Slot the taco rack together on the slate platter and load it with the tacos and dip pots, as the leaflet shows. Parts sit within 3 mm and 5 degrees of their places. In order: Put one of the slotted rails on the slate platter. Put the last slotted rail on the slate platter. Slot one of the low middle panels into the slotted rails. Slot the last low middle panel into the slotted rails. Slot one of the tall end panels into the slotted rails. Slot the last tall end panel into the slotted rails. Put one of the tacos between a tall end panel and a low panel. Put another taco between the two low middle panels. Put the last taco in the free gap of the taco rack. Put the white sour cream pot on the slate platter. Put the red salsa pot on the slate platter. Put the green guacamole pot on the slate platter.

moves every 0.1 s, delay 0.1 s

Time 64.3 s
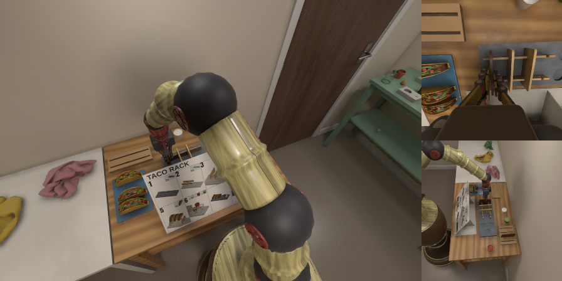C553 R450699372500600500592500540008e497558311

hold
hold
hold
hold
hold
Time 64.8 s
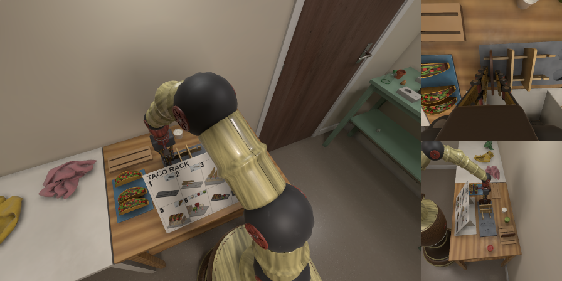C553 R450699372500600500592500540018e497558311

R502499500
R502499501
hold
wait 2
R502487499
R503475501
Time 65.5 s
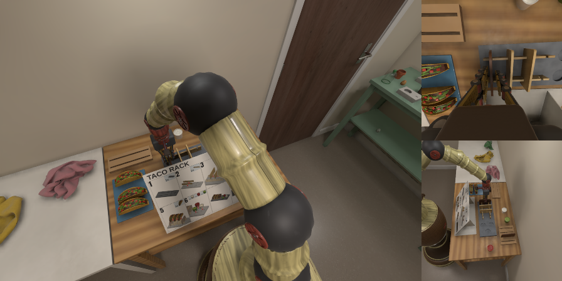C553 R450699372500600500592500540018e497558312

R509462509
R518458517
R527463529
R534474537500501500500
R538485542
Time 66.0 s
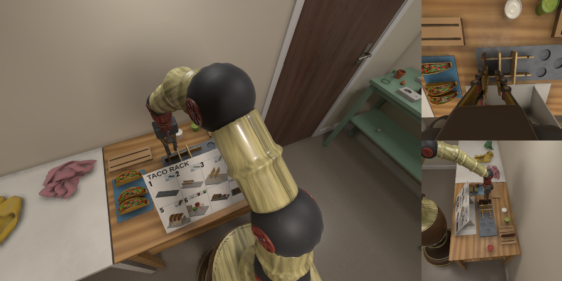C553 R456684379500600500592500540018e505551309

R540491543
R540494543
R541497543
R541500543
R541503543
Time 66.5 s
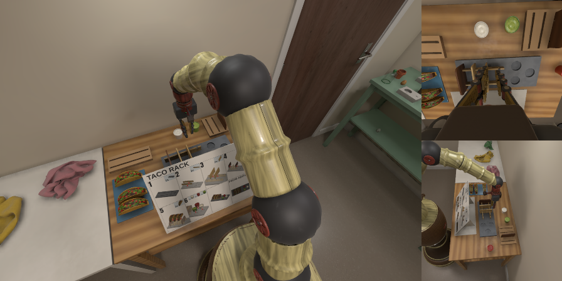C553 R475679400500600500592501539018e512554318

R540504543501501500500
R540505543
R540507543
R540509543
R540510542
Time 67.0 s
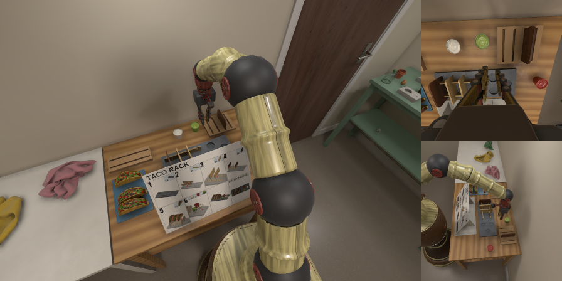C553 R495682422499600499592501538018e520563332

R539511542
R537513539501501500500
R533514535
R524515525
R513513514
